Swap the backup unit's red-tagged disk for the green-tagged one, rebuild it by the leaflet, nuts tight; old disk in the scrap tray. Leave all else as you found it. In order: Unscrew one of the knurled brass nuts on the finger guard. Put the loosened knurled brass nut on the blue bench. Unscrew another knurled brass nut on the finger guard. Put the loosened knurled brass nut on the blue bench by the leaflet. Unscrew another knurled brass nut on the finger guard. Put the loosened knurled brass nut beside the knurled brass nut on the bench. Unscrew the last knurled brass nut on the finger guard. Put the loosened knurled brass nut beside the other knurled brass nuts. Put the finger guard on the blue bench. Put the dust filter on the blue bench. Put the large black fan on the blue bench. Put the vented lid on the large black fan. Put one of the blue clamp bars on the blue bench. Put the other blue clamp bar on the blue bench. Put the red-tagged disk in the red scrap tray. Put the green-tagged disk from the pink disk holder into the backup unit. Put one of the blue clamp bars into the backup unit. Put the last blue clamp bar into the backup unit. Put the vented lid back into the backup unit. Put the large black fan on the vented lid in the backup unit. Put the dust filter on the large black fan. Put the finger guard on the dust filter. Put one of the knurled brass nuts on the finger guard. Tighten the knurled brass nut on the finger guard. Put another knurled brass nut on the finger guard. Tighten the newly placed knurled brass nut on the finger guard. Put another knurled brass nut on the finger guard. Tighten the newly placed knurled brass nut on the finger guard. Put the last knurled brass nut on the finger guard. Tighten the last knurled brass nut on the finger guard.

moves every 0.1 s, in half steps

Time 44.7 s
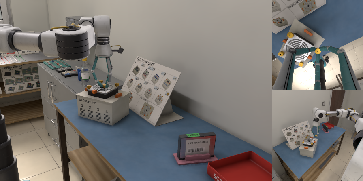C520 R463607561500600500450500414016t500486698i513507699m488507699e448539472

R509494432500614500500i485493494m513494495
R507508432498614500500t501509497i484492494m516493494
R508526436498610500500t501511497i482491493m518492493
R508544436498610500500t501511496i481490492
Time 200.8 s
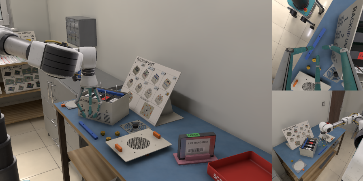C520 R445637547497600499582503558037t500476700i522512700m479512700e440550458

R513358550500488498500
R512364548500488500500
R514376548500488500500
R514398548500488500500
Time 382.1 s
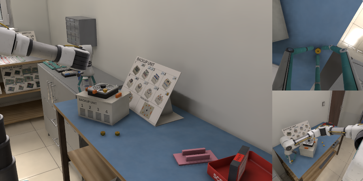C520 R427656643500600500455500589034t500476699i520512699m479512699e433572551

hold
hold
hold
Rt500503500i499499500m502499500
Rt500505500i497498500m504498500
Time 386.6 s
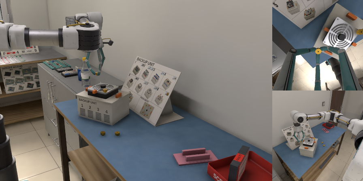C520 R448607611500600500454500411015t500488698i514508698m488508698e451542521

R529508451500396500500
R523514461498418500500
R514520474500442500500
R507522486500466498500
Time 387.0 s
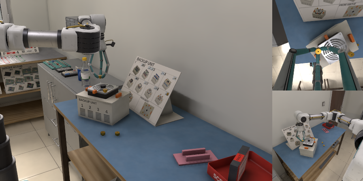C520 R452610605499600500497500400015t500488698i514508698m488508698e452543514

R502518493
R500512498500494498500
R498504500500498500500
hold
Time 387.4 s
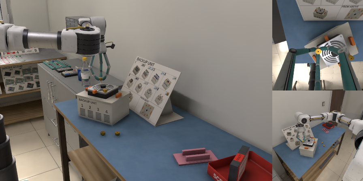C520 R452612605500600500501500400015t500488698i514508698m488508698e452545513

hold
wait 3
R498502500
R498504500t501511497i481490492m517493494
R496506499
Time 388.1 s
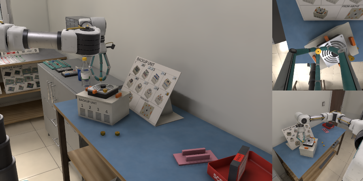C520 R452612605500600500502500400015t500488698i514508698m488508699e452545513

R496506499
R496508499
R498508500
R498510500
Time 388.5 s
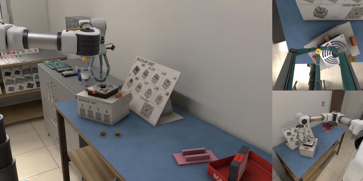C520 R452614605500600500501500400015t500488698i514508698m488508699e452546513

R498510500
hold
hold
hold
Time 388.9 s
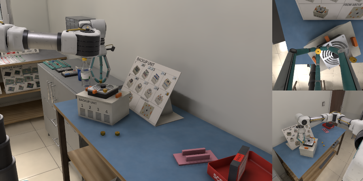C520 R452615605500600500502500400015t500488699i514508698m488508699e452546513

R498500500500548500500
R498500500500598500500e500502500
R500500500500640500500
R500500500500654500500t501511496i480492492m517491493
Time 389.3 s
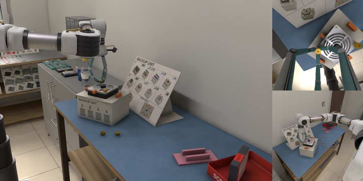C520 R452615605500600500452500412015t500488699i514507698m489508699e452547513

R500500498500658500500
R500500498500658500500
R500500498500658500500e500508498
R498500499500658500500
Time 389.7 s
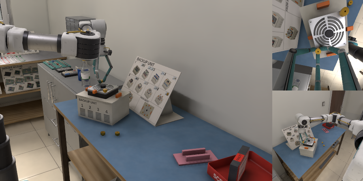C520 R453615605500600500402500482015t500488698i514508698m488508699e452549513

R497500497500658500500
R497500497500660500500
R495500497500660500500e500508498
R495500497500660502500
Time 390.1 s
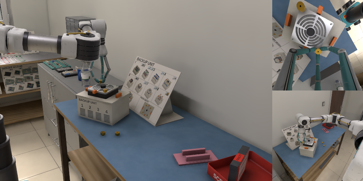C520 R453615604501600500425501566015t500488698i513508698m488508699e451550513

R495500497500658502500
R493500498500658502500
R494500500500658500500e498512500
R492500500500658500500
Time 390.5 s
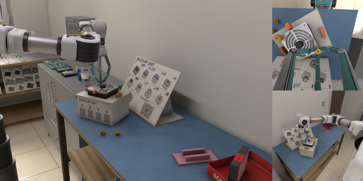C520 R453615604500600500503500600015t500488698i514508698m488508699e451552512

R492500502500660500500
R492500502500660502500e498512500
R494500501500660502500
R495500503500658502500
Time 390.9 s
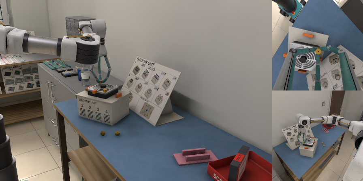C520 R452616604500600500580500560015t500488698i514508698m489508699e451553513

R495500503500658500500
R495500503500658500500e498512500
R495498503500660500500
R497498505500660500500
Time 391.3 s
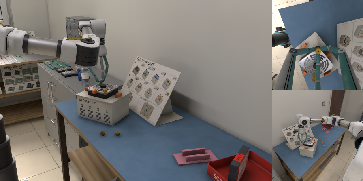C520 R452615604500600500597500475015t500488698i514508698m489508698e451556513

R497500505500660500500
R497500505500650500500t501510497m516491494
R499498502500608500500
R499498502500560500500
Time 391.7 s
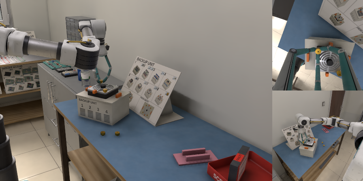C520 R452616604500600500553500415015t500488698i514508698m488508699e450559514

hold
Rt501511497i479491492
hold
hold
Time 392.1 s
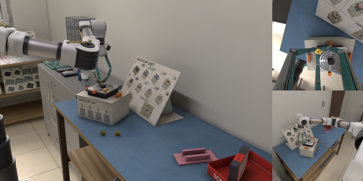C520 R452615605499600500548500412015t500488699i513508698m488508699e450559514

Rt501505498i490496496m508495497
R498500500500492500500t500500499i500499500m501500500
R498500500500450500500t500499500i501500500m499500500e502490493
R498498500500402500500t500498500i501501500m499501500
R498498500500364498500t500498500i501501500m499501500
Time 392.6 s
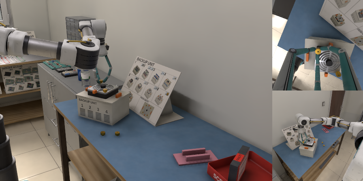C520 R452616604499600500566500425020t500486699i515509698m485508699e450558514

R498498500502348500500t500498500i502501500m499502500
R496496501502342500500t500498500e504482493
R498496499500342500500i500499500
R498496499500340500500i499499500
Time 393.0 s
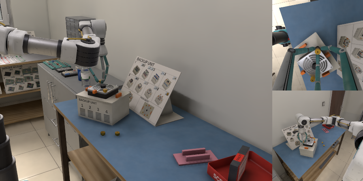C520 R452615604500600500600500502024t500483699i517510699m484510699e451555513

R498496500500340500500t500498500m499500500
R498496500500340500500t500497501i501501501m498500500
R498496500500342498500e503484497
R496496499500342498500
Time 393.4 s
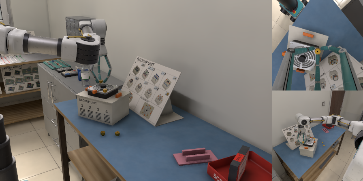C520 R452615604500600500561500579027t500480699i517510699m483510699e451553513

R498496499500340500500t500499500i501500500
R498496500500340500500
R498498500500340500500e501488498
R496498501500342500500
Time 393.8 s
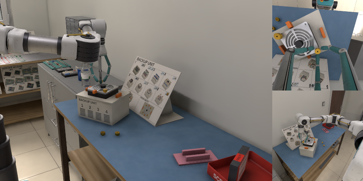C520 R452615604500600500476500597028t500479699i518510699m483510699e451551513

R496498501500342498500
R496498499500340498500
R498498500500340498500e501490498
R498496500500340500500
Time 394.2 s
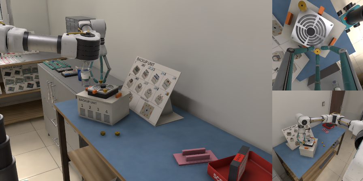C520 R452615604500600500409500542028t500479699i518510699m483510699e451550513

R498496500500340500500
R496498501500340500500
R496498499500340500500e501490498
R496498501500342498500
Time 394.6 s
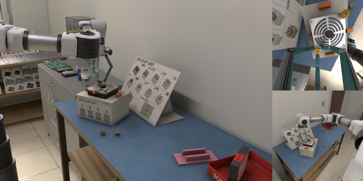C520 R452615604500600500410500456028t500479699i518510699m483510699e452548513

R498498500500342498500
R498498500500342500500
R498496500500348500500e501492496
R496496501500390500500
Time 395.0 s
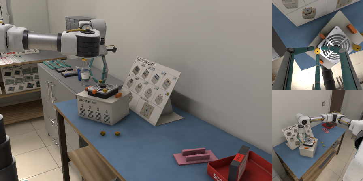C520 R452615604500600500477500403028t500479699i518510699m483510699e452547512

R496496501500438500500
hold
hold
hold
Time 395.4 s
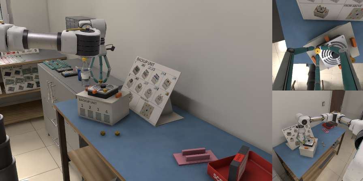C520 R452615604500600500504500400028t500479699i518510699m483510699e452546512

hold
Rt500505500i496498500m504498500
hold
R498498500502502500500t500505500i496498500m504498500
R498498500500510500500t500503499i496498499m503498499
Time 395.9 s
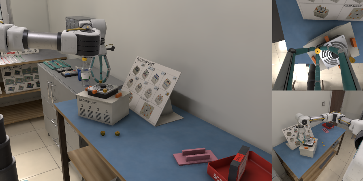C520 R452615604500600500504500400020t500484700i515509699m486508699e452546512

R498498500500552500500t500507498i491495497m508495497
R496498501500600500500t500510496i487492495m513493495
R496498501500636500500e500506500
R496498501500652500500m511492496
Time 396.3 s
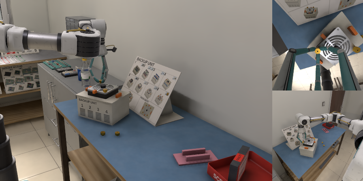C520 R452615604500600500462500407016t500486699i513507699m489508698e452547512

R498498500500658500500t500510497i487494495m510491496
R498498500500660500500t500511496i485493494m512490494
R498496500500660500500t500513496i483492494m514489494e500506498
R498496499500660500500i483490493m515488493
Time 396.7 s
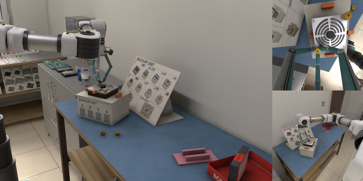C520 R452615604500600501404500471016t500486698i513508699m488508698e452549512

R496496499498660500500
R496498499498660500500
R498498500500660500500e499508502
R498496499500660500500
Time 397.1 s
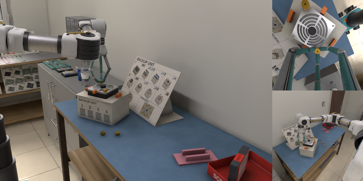C520 R452615604500600500418500557015t500485699i512507699m488507698e451550513

R498496499500660500500
R498496499500660500500
R496498499500660500500e499512502
R496496499500660500500
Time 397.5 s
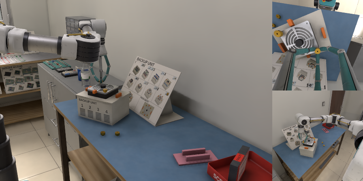C520 R452615604500600500493500600015t500486699i512508699m488507699e451552513

R496496499500660500500
R496496499500660500500e499510502
R496496499500660500500
R496496499500660500500
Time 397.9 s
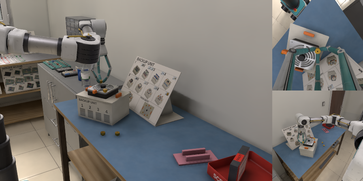C520 R453615604500600500574500568015t500486699i512508699m488507699e451553513

R496496499500660500500e498512500
R496496499500658500500
R496496501500658500500
R496496501502660500500e498514499
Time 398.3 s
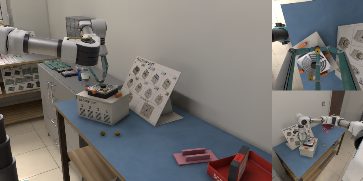C520 R453615604500600500599500485015t500486699i513507699m489507698e451556513

R496496501502660500500
R496496501500652500500
R496496501500610500500i484490493m514487493
R496496501500562500500
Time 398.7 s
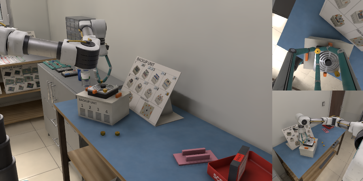C520 R452615604500600500555500417016t500486699i512507699m488507698e450558514

hold
Rt500509497i490493496m509491496
hold
hold
Rt500505499i495496498m505495498
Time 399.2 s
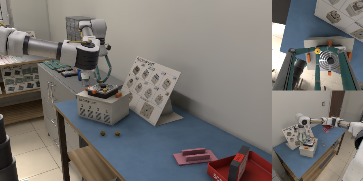C520 R452615604500600500547501411016t500485699i513507699m488507699e450559514

R496496501500490500500t500501500i499500500m501500500
R496496501500450500500t500499500i500501500m499500500
R496498501500402500500t500499500i501501500m499501500e504484499
R496498501500364500500t500498500i502500500m498501500
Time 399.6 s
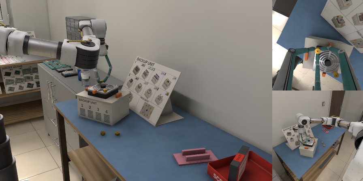C520 R452615604499600500572501430021t500483699i515509699m486508699e450558514

R498498500500348498500t500497500m498501500
R498498500500342500500
R498498500500340500500i502501500m498501500e503484495
R496498501500340500500t500499500m498501500
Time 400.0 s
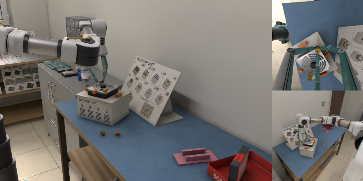C520 R452615604499600500599501511025t500481699i517509699m484509699e451555513

R496496501500340500500i502501500m498501500
R496496501500340500500t500499500i501501500
R498498500500340500500e503486495
R498498500500340500500
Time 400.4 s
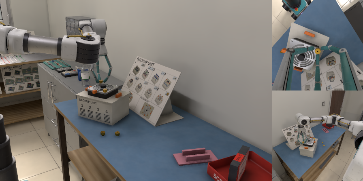C520 R452615604499600500553501585028t500479699i518510699m482510699e451553513

R498498500500342500500
R496498501500342500500
R496498501500340498500e502486493
R496498501500340498500
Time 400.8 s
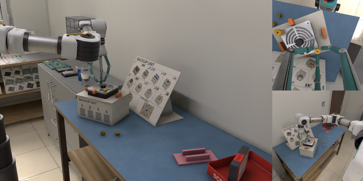C520 R452615604500600500467500594028t500479699i518510699m482510699e451551513

R498496499500340498500
R498498499500340500500
R498498500500340500500
R498498500500340500500e501490498
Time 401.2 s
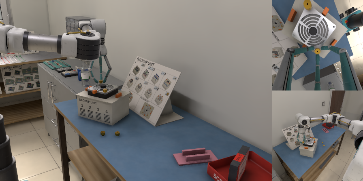C520 R452615604500600500406500533028t500479699i518510699m482510699e452549513

R496498501500342500500
R496496501500342500500
R496498499500340500500
R498498500500340500500e501490496
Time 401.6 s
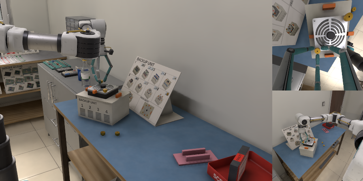C520 R452615604500600500415500447028t500479699i518510699m482510699e452548513

R498498500500340498500
R498496500500340498500
R496496501502348500500
R496498501500390500500
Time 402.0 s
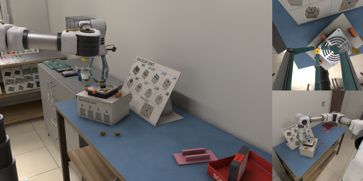C520 R452615604500600500486500401028t500479699i518510699m482510699e452546512

hold
R496498501500478500500
hold
hold
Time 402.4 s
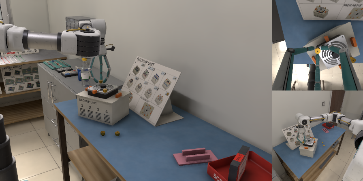C520 R452615604500600500503500400028t500479699i518510699m482510699e452546512

hold
Rt500504500i496498500m504498500
hold
Rt500504500i496498500
R498498500500510500500i497498499m502499499
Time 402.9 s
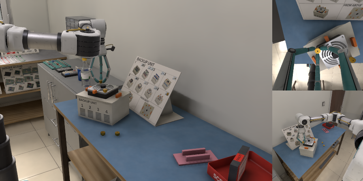C520 R452615604500600500503500400021t500483699i515509700m486508699e452547512

R498498500500552500500t500506498i491495497m508496497
R498498500500600500500t500506498e500502500
R496498501500636500500t500506498i491496497m507495498
R496498501500652500500t500507498i489496496m508494497
